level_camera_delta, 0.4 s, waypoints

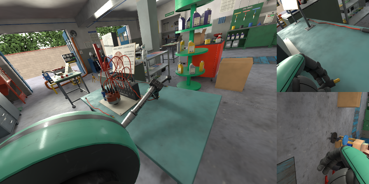R 488 93 -220, 54 70 -47, 36 31 88, 24, tips 15 28 124, 23 66 125, 7 66 125, -10 40 66, -21 39 60. L 59 404 616, 18 96 21, 44 11 -89, 8, tips 15 -35 124, 24 -58 125, 6 -59 125, -10 -42 56, -22 -41 51. Base. Head 59 22. Camera 1238, -9 47 88, 98 19 0

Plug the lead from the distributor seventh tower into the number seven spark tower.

R500500500500500500501t501501500r500500500l500500500 L516494449500474500492t503475490i498511495m499512494r500498499l501501501 B500500500
